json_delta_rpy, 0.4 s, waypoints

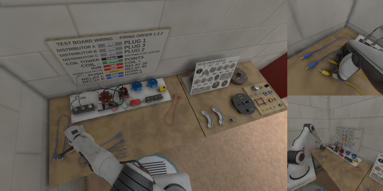R 436 613 -1, -23 23 -95, 85 52 -8, 6, tips 25 47 155, 25 86 157, 9 62 105, -14 57 94, -30 56 85. Base. Camera 300 244 989, 42 -14 -89, -9 -99 11

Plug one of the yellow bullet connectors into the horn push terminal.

{"arm": {"position": {"x": -0.1, "y": 0.0, "z": -0.3}, "rotation": {"roll": 0.0, "pitch": 0.1, "yaw": 0.0}, "grip": 0.00, "thumb": {"thumb_x": 0.1, "thumb_y": 6.9, "thumb_z": 0.0}, "index": {"index_x": 0.9, "index_y": -9.1, "index_z": 0.1}, "middle": {"middle_x": -0.1, "middle_y": 0.2, "middle_z": 0.3}, "ring": {"ring_x": -0.1, "ring_y": 0.3, "ring_z": -0.3}, "little": {"little_x": -0.4, "little_y": -0.2, "little_z": 0.3}}, "base": {"forward": -0.1, "left": -0.3, "turn_left": 0.0}}
